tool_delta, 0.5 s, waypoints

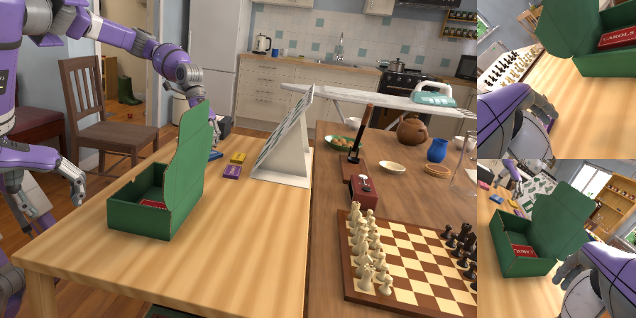R -285 316 520, 22 96 14, 81 -27 52, 52, tips 15 13 125, 21 80 125, 4 80 125, -13 81 122. L -88 362 1047, 1 100 -1, -63 1 78, 78, tips 15 -1 125, 21 -93 126, 4 -93 125, -13 -94 121. Base. Camera 1230, 4 36 93, 99 -11 0

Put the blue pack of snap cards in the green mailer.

Rt500500500i500500500m500499500r500500500 L432541520500499474499t500500500i500500500m500500500r500500500 B500500500
